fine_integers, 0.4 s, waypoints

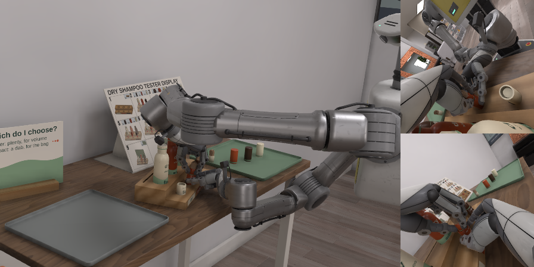R 626 26 882, 97 4 -26, 4 -100 0, 11, tips 16 32 134, 17 68 135, 7 49 68, -11 46 60. L 628 31 914, 8 -28 -96, 84 53 -8, 9, tips 17 -39 133, 27 -64 135, 5 -66 136, -11 -47 60. Base. Camera -22 1462 1497, 39 -88 -28, -90 -42 7
62617,2625,88190,-24693,-505,-18959,1068,1550,3182,13382,1681,6848,13500,693,4894,6754,-1086,4622,6046,62775,3106,91440,13950,25621,-3054,925,1685,-3940,13264,2658,-6366,13531,455,-6604,13581,-1079,-4682,6019,0,0,0

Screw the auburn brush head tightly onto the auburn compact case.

62672,2637,88177,-24609,-773,-18915,1246,1527,3037,13282,1638,7037,13507,688,4904,6759,-1083,4577,6037,62743,2923,91452,13985,25566,-3108,1219,1671,-3749,13251,2677,-6563,13553,413,-6662,13584,-1077,-4612,6051,-13,-63,3
